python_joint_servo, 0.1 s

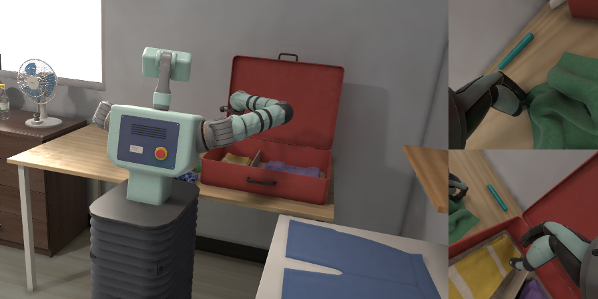R joints 99 67 -76 103 94 -73 70, 590 -165 205, -1 0 -100, 97 26 -1, 34, tips 13 16 104, 18 62 105, 4 62 105. L joints 81 41 -79 86 65 -82 109, 622 107 13, 0 -1 -100, -98 -19 0, 0, tips 11 -34 102, 14 -47 104, 4 -47 103. Torso joints 186. Base. Camera -1339 -609 748, 92 23 -31, 27 -96 8
right.servo_j([1.720, 1.175, -1.330, 1.803, 1.634, -1.274, 1.222])
right.gripper.move(0.034)
right.move_thumb(0.013, 0.016, 0.104)
right.move_index(0.018, 0.062, 0.105)
right.move_middle(0.004, 0.062, 0.105)
left.servo_j([1.421, 0.708, -1.380, 1.495, 1.133, -1.430, 1.910])
left.gripper.move(0.000)
left.move_thumb(0.011, -0.034, 0.102)
left.move_index(0.014, -0.047, 0.104)
left.move_middle(0.004, -0.047, 0.103)
torso.move(0.186)
base.move(0.000, 0.000, 0.000)

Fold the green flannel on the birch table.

right.servo_j([1.721, 1.174, -1.330, 1.801, 1.635, -1.275, 1.221])
left.servo_j([1.418, 0.707, -1.382, 1.491, 1.130, -1.427, 1.909])
left.move_thumb(0.016, -0.056, 0.092)
left.move_index(0.017, -0.032, 0.097)
left.move_middle(0.004, -0.042, 0.101)
